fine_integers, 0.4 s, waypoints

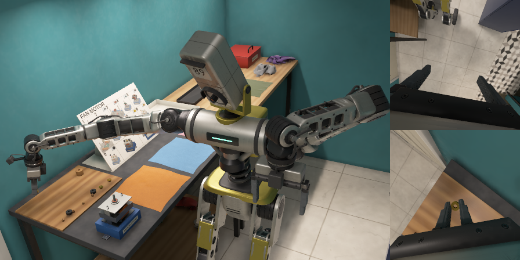R 352 -733 72, 16 -14 -98, -66 -75 0, 19. L 364 270 335, 0 0 -100, 0 100 0, 110. Base. Camera 1119 472 970, -76 -44 -47, -46 88 -7
35186,-73260,7192,28511,-10816,3050,1909,36417,26956,33509,-10,31407,1,11000,0,0,0

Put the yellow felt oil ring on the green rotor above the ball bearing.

34821,-67720,11084,29157,-9251,3065,1765,36381,26963,33516,-9,31405,-2,11000,-4,0,0
